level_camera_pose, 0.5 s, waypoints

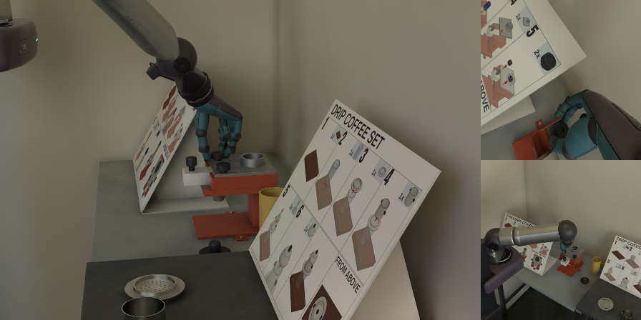R -55 404 1463, -2 100 -1, 70 2 71, 30, tips 15 24 124, 24 70 125, 6 68 124, -10 40 66, -21 39 60. Base. Camera 509, 0 28 96, 100 1 0
R486601616498600499570502571030t500500500i500500500m500500500r500500500l500500500 B500500500

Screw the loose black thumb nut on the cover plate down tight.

R487600614500600500555500583031m501502502
